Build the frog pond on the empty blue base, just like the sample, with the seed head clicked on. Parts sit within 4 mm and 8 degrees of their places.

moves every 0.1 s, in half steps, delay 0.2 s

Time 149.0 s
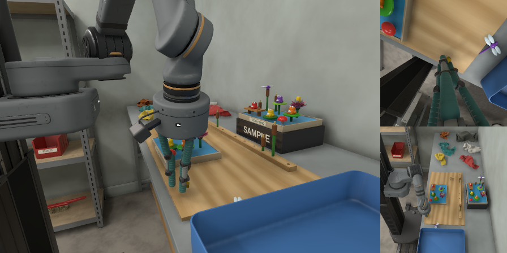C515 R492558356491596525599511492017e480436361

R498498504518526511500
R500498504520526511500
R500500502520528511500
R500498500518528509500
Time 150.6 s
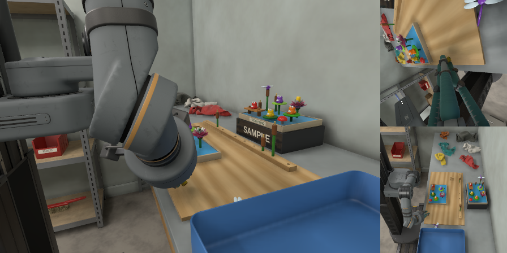C515 R492556358508565576558559443017e477455325

R500498500518526509500
R502496500520526509500
R502498500520528511500
R502498500518528511500
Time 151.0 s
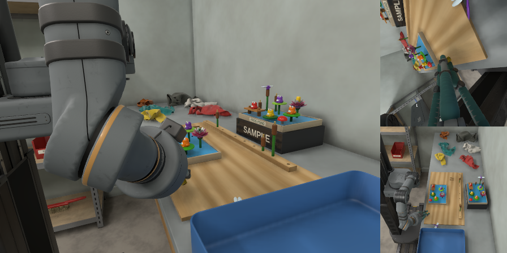C515 R492555358520555581541570442017e472460318

R502498500518526511500
R502498500520526511500
R502498500520526511500
R500498500518526511500
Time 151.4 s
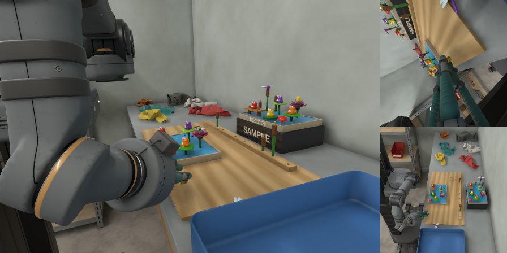C515 R492555358533546583523581446017e466465313

R500498500518526511500
R502498500518528511500
R502498498518528509500
R502498498518526509500
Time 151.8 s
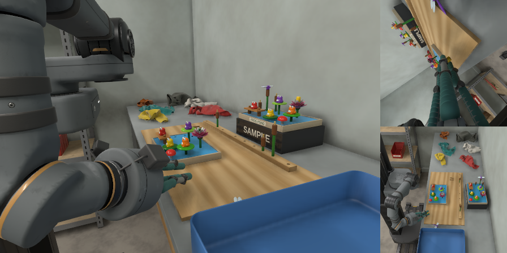C515 R493555358546537581506589455017e458470309

R502498498520526511500
R502498498520526511500
R500500498518526511500
R500502500516524511500
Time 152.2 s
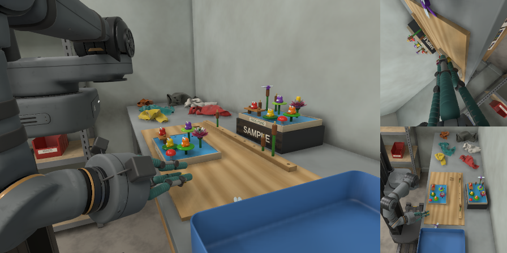C515 R493554358560530574492595469017e449474307

R500514498510514506500
R500524500504504502500
R500518500
Re502500510
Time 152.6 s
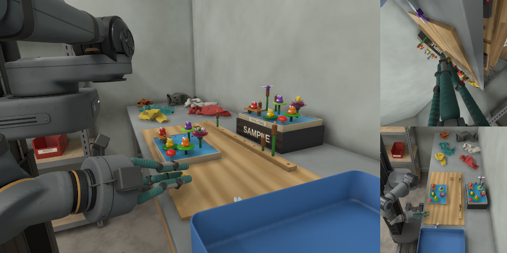C515 R493555357570526567481597482017e441477307

hold
hold
hold
hold
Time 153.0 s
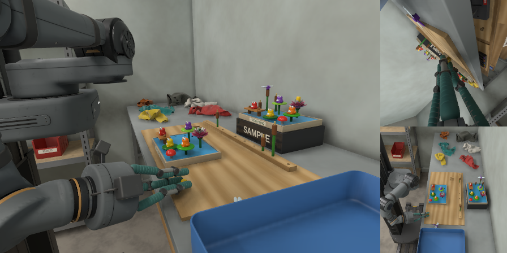C515 R493558357570526567481597482017e441480307

R500502500
R500506500
R500508500
R500508500
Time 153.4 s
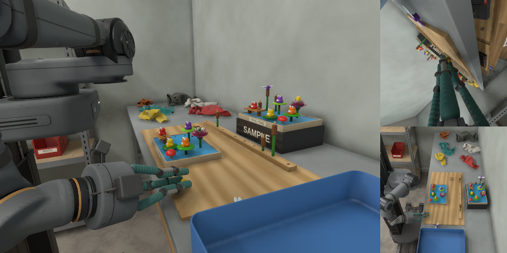C515 R493558357570526567481597482017e441480307

R500508500
R500508500
R500508500
R500508500
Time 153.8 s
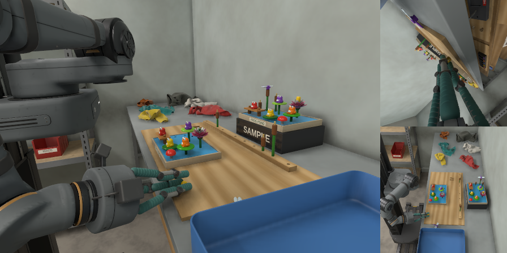C515 R493559357570526567481597483017e441482307

R500500500
hold
hold
hold
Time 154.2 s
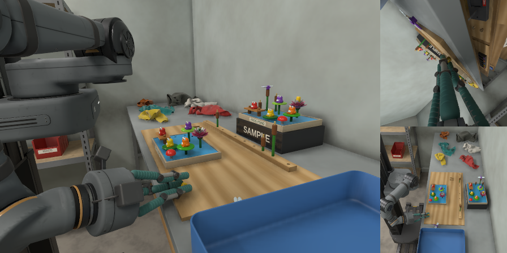C515 R493560357570525567482597483017e441483307

hold
hold
R500500500500500500510
hold
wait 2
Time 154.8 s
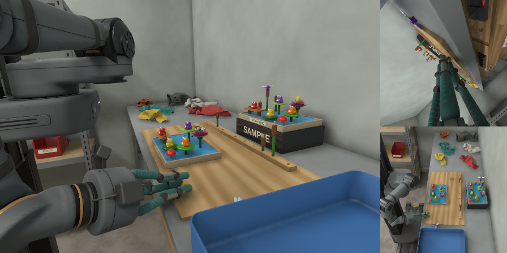C515 R493560357570526567481597482017e441482307

hold
R496498496
R488494490
R483488483
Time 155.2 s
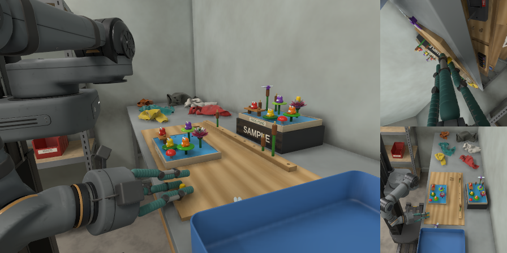C515 R493560357570526567481597482027e441482307

R481484479
R483484483
R487486487
R492492494
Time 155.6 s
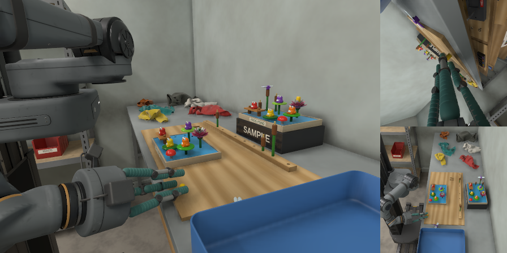C515 R490558354570526567481597482027e438480306

hold
R500500500
hold
hold
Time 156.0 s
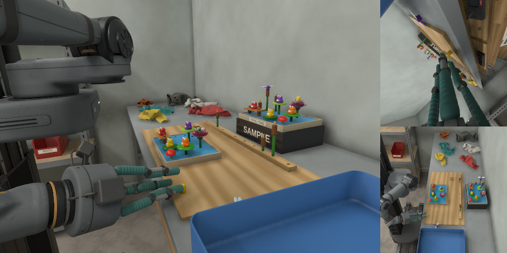C515 R488556353570526567481597482027e437478305

R496496496496498502500
R490492492494498504500
R492494494486494507500
R496496498478490511500
R502498504475488515500
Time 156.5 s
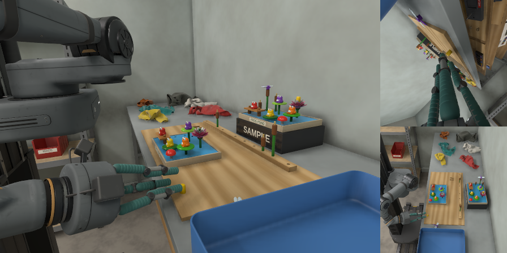C515 R487555352569528567480596480027e437475306

R506498506473488515500
R506496506473488515500
R504496508473490515500
R506498508473490515500
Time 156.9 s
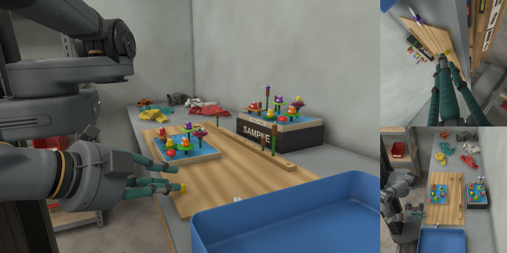C515 R487554352560547565473588461027e444462313

R506498506473488515500
R506496506473488515500
R506496506473488515500
R506498506475488515500
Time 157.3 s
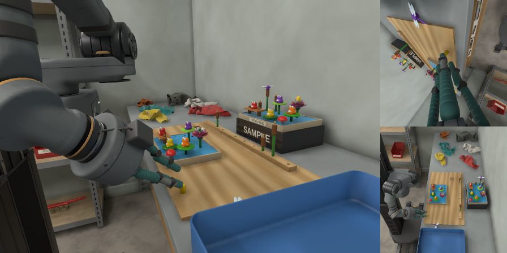C515 R488554353548566558467575442027e453448326

R506500506475488515500
R506500506473488517500
R504498506473488517500
R504498504473488515500
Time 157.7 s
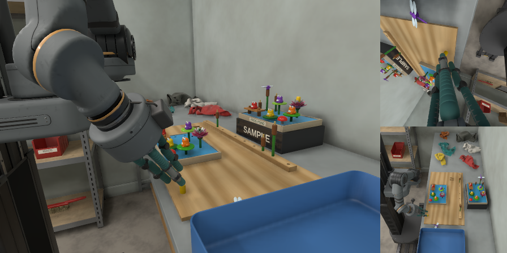C515 R489553355535581547466558426027e460438340

R504500504473488515500
R504500504473488515500
R506500504473488515500
R504500504473490517500
